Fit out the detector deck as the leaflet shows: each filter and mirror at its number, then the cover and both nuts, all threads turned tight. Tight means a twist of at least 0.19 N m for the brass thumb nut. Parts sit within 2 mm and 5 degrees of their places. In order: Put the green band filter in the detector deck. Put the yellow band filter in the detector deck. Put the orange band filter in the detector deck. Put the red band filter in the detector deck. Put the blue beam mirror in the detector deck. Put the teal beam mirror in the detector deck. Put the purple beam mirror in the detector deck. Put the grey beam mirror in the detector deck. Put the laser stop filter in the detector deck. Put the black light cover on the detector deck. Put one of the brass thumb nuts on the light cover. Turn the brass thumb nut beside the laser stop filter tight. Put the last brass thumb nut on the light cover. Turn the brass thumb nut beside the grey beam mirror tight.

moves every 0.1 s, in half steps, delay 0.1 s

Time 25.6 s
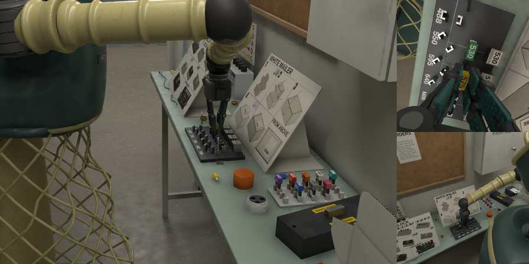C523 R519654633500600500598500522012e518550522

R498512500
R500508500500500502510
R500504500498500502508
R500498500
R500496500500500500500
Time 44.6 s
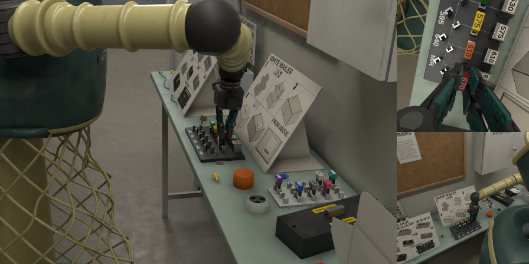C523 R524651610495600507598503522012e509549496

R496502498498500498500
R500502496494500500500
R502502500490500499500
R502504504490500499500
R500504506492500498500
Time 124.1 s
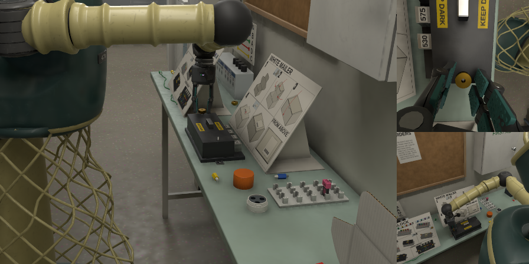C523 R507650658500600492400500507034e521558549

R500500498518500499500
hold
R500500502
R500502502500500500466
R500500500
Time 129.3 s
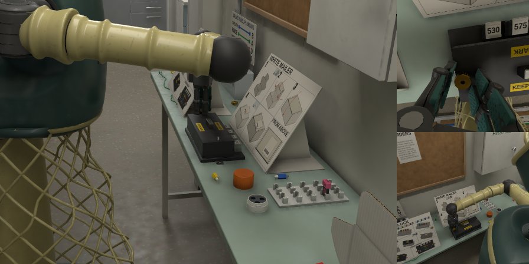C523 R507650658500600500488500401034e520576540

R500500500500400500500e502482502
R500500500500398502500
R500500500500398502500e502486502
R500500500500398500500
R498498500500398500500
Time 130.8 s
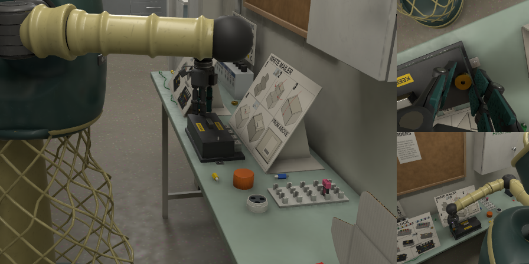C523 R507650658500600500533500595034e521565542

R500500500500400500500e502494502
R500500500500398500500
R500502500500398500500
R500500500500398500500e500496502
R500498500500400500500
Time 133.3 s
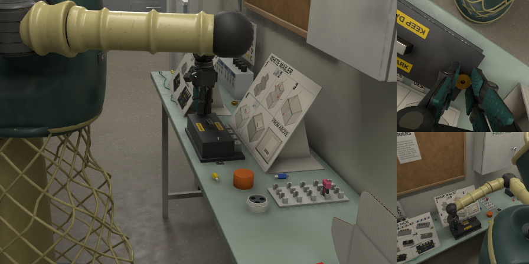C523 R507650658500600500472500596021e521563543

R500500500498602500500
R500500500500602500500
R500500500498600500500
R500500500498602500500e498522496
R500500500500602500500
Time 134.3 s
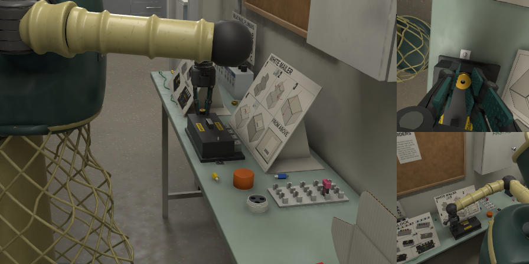C523 R507650658500600500600500490020e521569541

R500500500498602500500
R500500500500602500500
R500500500500602500500
R500500500498600500500e500516498
R500500500500600500500
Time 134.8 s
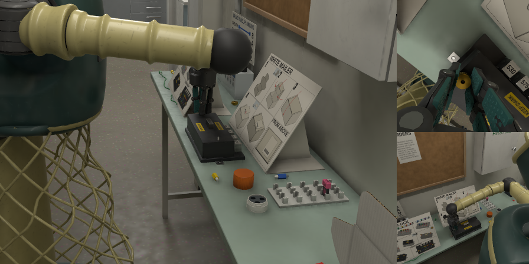C523 R507650658500600500548500412020e520573540

R500500500500602500500e498522496
R500500500498602500500
R500500500500602500500
R500500500500598500500e496524498
R500500500498582500500
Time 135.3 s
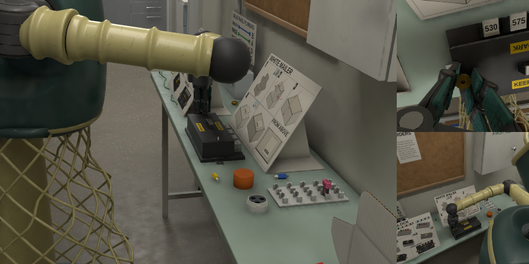C523 R507650658500600500455500411020e520579539

R500500500500562500500
R500500500500534500500
hold
hold
R500500500500500500513
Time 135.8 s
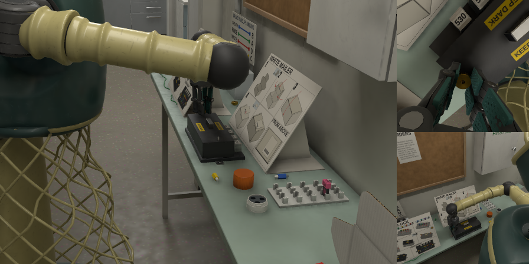C523 R507650658500600500425500434020e519581539

hold
hold
hold
R500498500500496500500
R500498500500476500500
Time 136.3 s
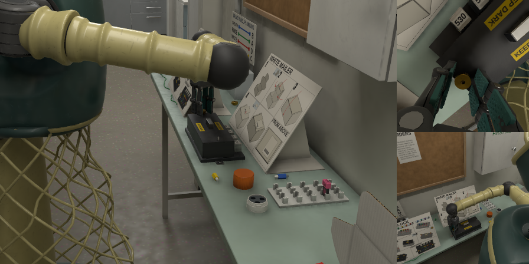C523 R507650658500600500425500434034e519581539

R500500500500452500500
R500500500500426500500e502488502
R498500500500408500500
R498500500500400500500
R500500500500398500500e502484504
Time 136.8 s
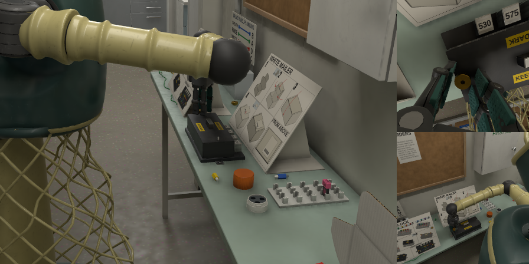C523 R507650658500600500478500402034e520576540

R500500500500398502500
R500500500500398502500
R500498500500398500500
R500498500500400500500e502484502
R500500502502400500500
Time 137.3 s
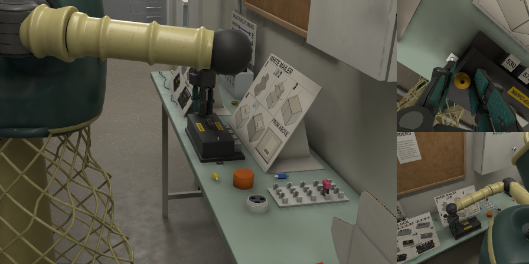C523 R507650658500600500562500421034e520571541

R500500500502398500500
R500498500500398500500e500490502
R498500500500398500500
R500500500500398500500
R500500500500400500500e502488504
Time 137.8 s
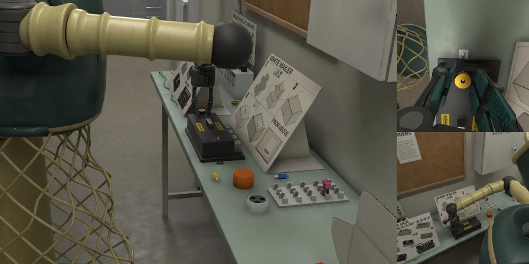C523 R507650658500600500599500516034e521567541

R500500500500398500500
R500498500500398500500
R500496500500400500500
R498502500500398502500e502494502
R500500500500398502500
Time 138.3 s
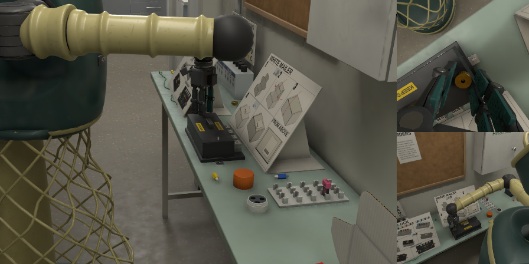C523 R507650658500600500551500586034e521564542

R502500500500398500500
R500500500500398500500e502494500
R498500500500400500500
R500500500500398500500
R500500500500398500500e500496502
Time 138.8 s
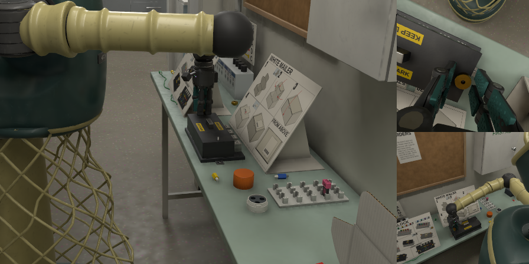C523 R507650658500600500457500590034e521562543

R500498500502398500500
R500500500500402500500
R500500500500418500500
R500500502500440500500
R500498500500468500500
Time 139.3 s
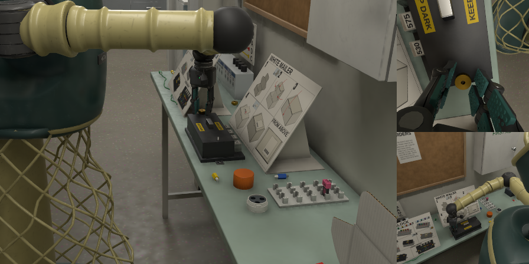C523 R507650658500600500401500516034e521560544

hold
R500500500
R500500502500500500466
hold
hold
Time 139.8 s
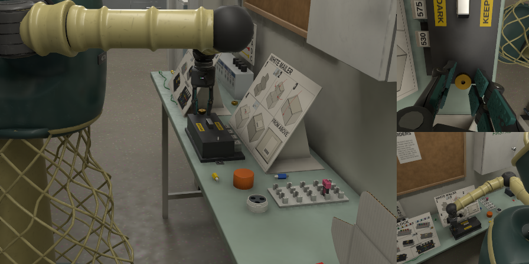C523 R507650658500600500400500507032e521559544

hold
R500500500500504500500
R500500500500524500500e500510496
R500500500500548500500
R500500500500574500500
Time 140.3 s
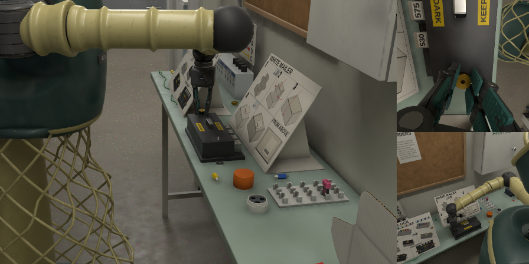C523 R507650658500600500401500514021e521560544

R500500500500594500500
R500500500500600500500e500510496
R500500500500602500500
R500500500500602500500
R500500500498600500500e500508498
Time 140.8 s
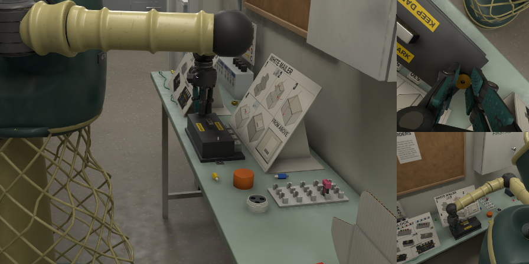C523 R507650658500600500454500589020e521562543

R500500500498600500500
R500500500500602500500e500510498
R500500500500602500500
R500500500498602500500
R500500500498602500500e498514498
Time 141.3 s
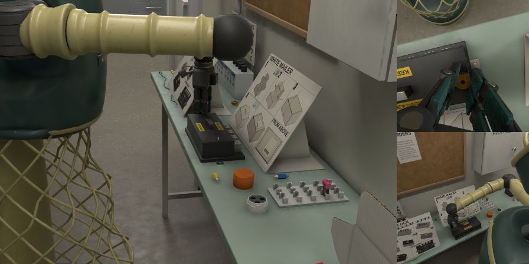C523 R507650658500600500548500588020e521564542

R500500500498602500500
R500500500500602500500
R500500500500600500500e500512494
R500500500500602500500
R500500500500602500500e498516498
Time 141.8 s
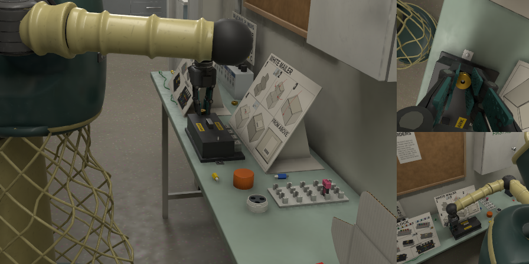C523 R507650658500600500600500510020e521568541

R500500500500602500500
R500500500498602500500
R500500500498600500500e500516498
R500500500500600500500
R500500500500602500500e498522496
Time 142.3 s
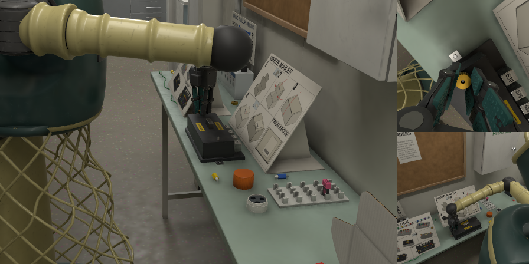C523 R507650658500600500564500423020e520572541

R500500500500602500500
R500500500500602500500
R500500500500602500500e498518498
R500500500498602500500
R500500500498598500500e498520498
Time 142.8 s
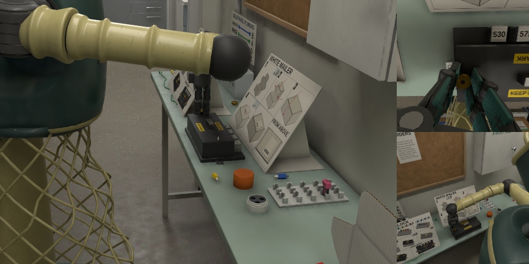C523 R507650658500600500472500404020e520577540

R500500500498582500500
R500500500500560500500
R500500500500532500500
hold
R500500500500502500500
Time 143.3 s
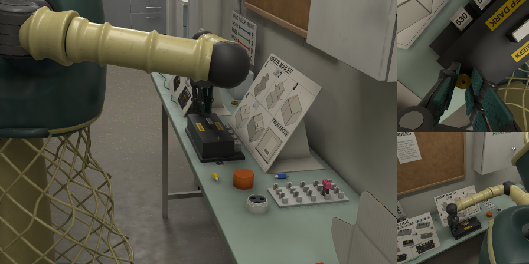C523 R507650658500600500425500434020e520580539

hold
hold
R500500500500500500513
hold
hold
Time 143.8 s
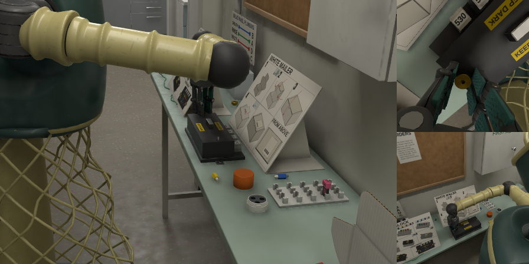C523 R507651658500600500425500434034e520580539

hold
R500500500500496500500
R500500500500476500500
R500500500500452500500e500496502
R500498500500426500500
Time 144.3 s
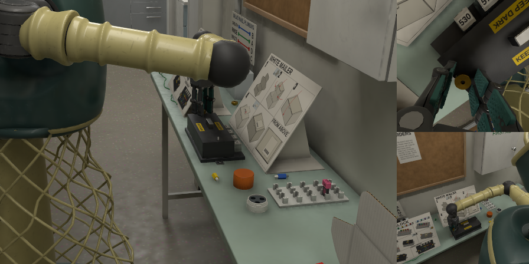C523 R507651658500600500438500421034e520579539

R500500500500408500500
R500500500500400500500e502482504
R500498500500398500500
R500500500500398500500
R498500500500398500500e502486502
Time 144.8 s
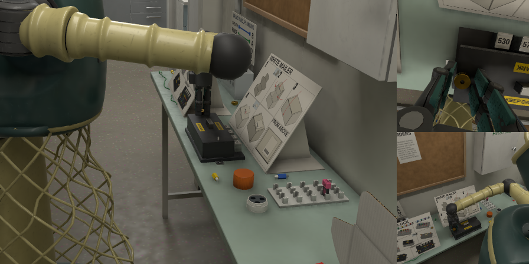C523 R507651658500600500527500404034e520573540

R498498500500398500500
R500498500500400502500
R500500500500400502500
R500500502502398500500e500492500
R500498502502398500500
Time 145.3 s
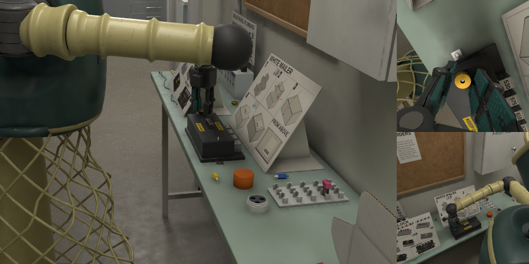C523 R507651658500600500591500459034e521570541

R500500500500398500500
R500500500500398500500e502488502
R500500500500400500500
R500500498500400500500
R500496500500398500500e500490502
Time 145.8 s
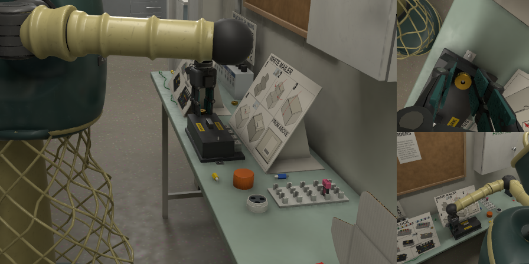C523 R507650658500600500580500560034e521565542

R498500502500398502500
R500500500500398502500
R500502500500400500500
R500500500502400500500e500492500
R500500500500398500500
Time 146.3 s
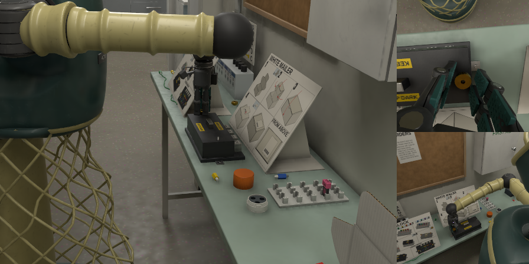C523 R507651658500600500495500600034e521563543

R500500498500398500500e500494502
R500498500500398500500
R500498500500400500500
R500500500500400500500e500496502
R500500502500402500500
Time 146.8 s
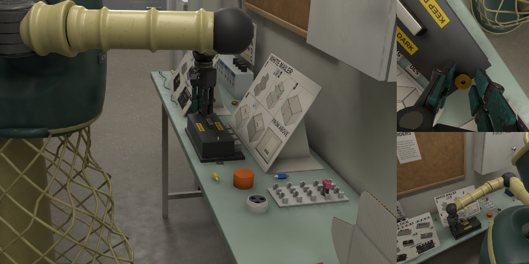C523 R507650658500600500420500560034e521561543

R500500500500418500500
R500500500500440500500
R500500500500466500500
hold
hold
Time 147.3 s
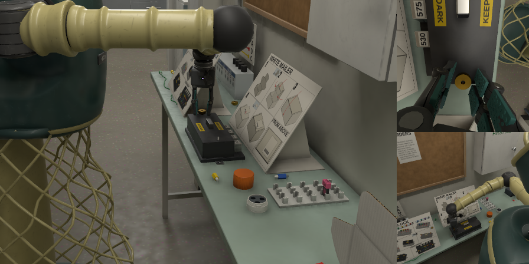C523 R507651658500600500400500506034e521559544

R500500500500500500466
hold
hold
hold
R500498500500504500500
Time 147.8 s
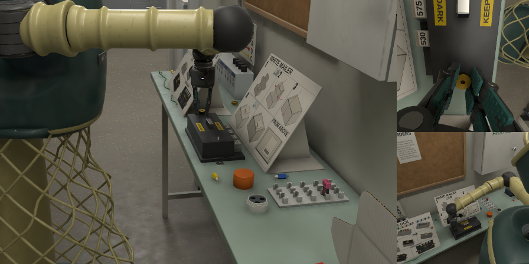C523 R507651658500600500400500506021e521560544

R500498500500524500500
R500498500500550500500e500508498
R500498500500574500500
R500498500500592500500
R500500500500600500500e500508494
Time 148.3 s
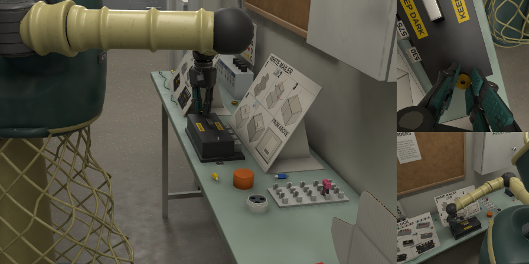C523 R507651658500600500418500557021e521561543

R500500500500602500500
R500498500500600500500e500510496
R500498500500602500500
R500498500500602500500
R500500500498602500500e500508500
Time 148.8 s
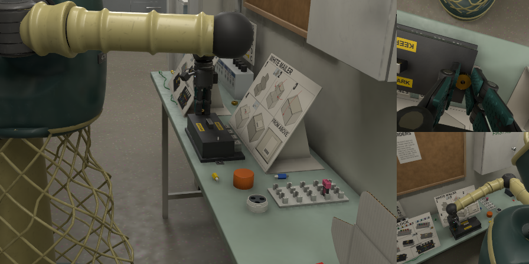C523 R507651658500600500501500600021e521563543

R500498500498602500500
R500498500500602500500e500510496
R500498500500600500500
R500498498498602500500e498514498
R500500500498602500500
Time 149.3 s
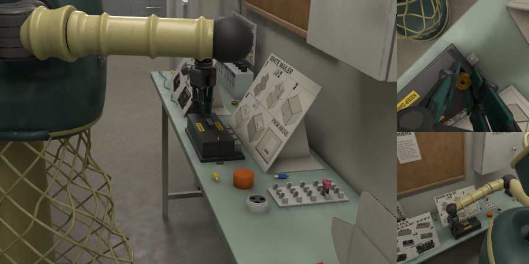C523 R507651658500600500583500555021e521566542

R500500500500602500500
R500500498500602500500e500514496
R500500498498600500500
R500500498498600500500e498516498
R500500500500602500500
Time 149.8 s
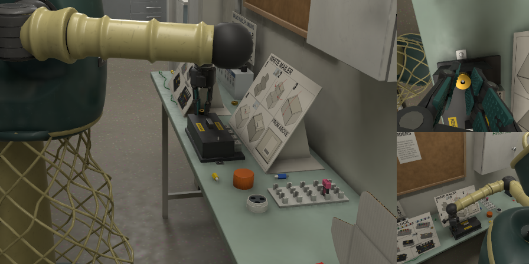C523 R507651658500600500596500472021e521569541

R500500500500602500500
R500500500498602500500e500516498
R500500500498602500500
R500500500500602500500e498518496
R500500500500602500500
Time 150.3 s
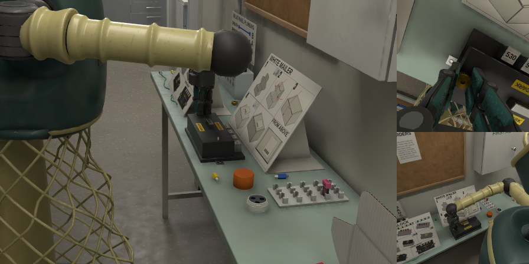C523 R507651658500600500521500402020e520574540

R500500500498602500500e498518498
R500500500498602500500
R500500500498598500500e498520498
R500500500498582500500
R500500500498560500500
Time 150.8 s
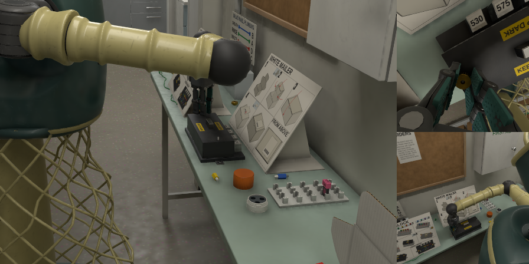C523 R507651658500600500435500424020e520579539

R500500500500534500500
hold
hold
R500500500500500500513
hold
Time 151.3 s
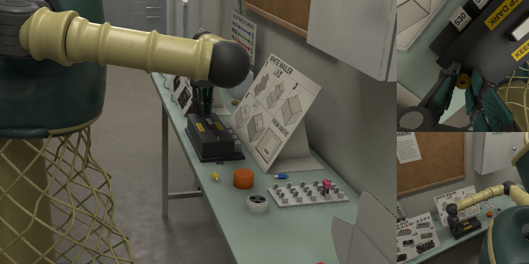C523 R507651658500600500424500434021e520580539

hold
hold
R500498500500496500500
R500498500500476500500
R500500500500452500500e500496502
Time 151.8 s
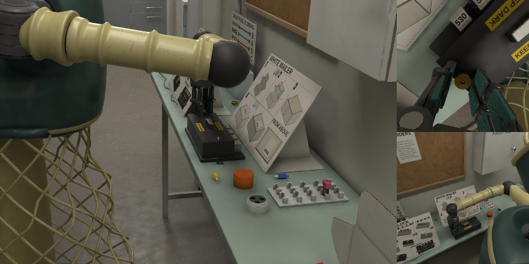C523 R507651658500600500427500432034e520580539

R498500500500426500500
R498500500500406500500
R500500500500400500500e502484504
R502498500500398500500
R500500500500398500500
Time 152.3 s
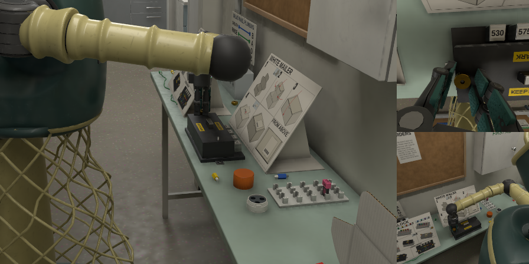C523 R507651658500600500508500400034e520575540

R500500500500400500500
R498500500500400502500e502486502
R500498502500398502500
R500498502502398500500
R500498500502398500500e500488500
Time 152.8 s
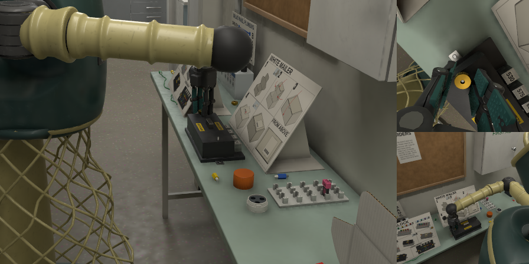C523 R507651658500600500587500450034e521569541

R498500500500398500500
R500500500500398500500
R500502500500400500500e500494504
R500500500500398500500
R500500500500398500500
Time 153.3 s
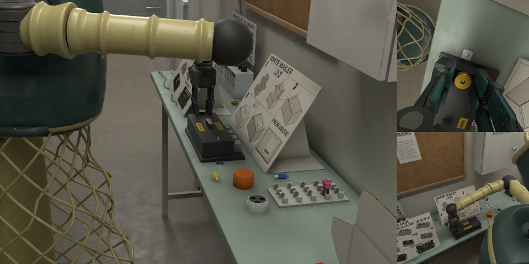C523 R507651658500600500594500535034e521567542

R500500500500400502500e502492502
R500498500500400502500
R500498500500398500500
R500496500502398500500
R500500500500398500500
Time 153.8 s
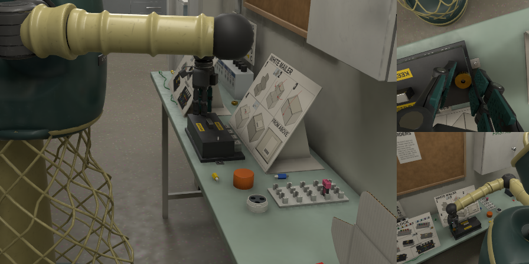C523 R507651658500600500514500599034e521563543

R500500498500400500500e500498502
R500500500500402500500
R500502500500418500500
R500500500500440500500
R500500500500466500500
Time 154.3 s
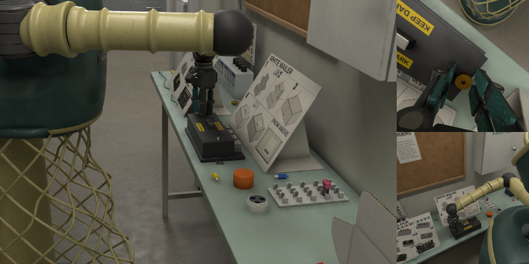C523 R507651658500600500438500578034e521561543

R500500500
hold
R500498502500500500466
hold
R500500500
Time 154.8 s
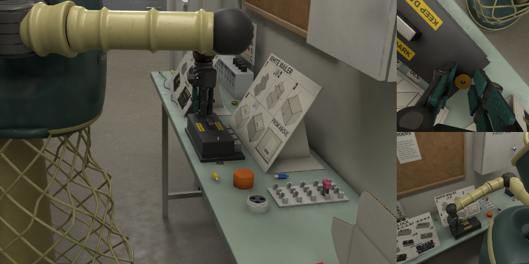C523 R507651658500600500434500575023e521561543

hold
R500500498500506500500
R500500500500526500500
R500500500500550500500e500510496
R500500500500576500500
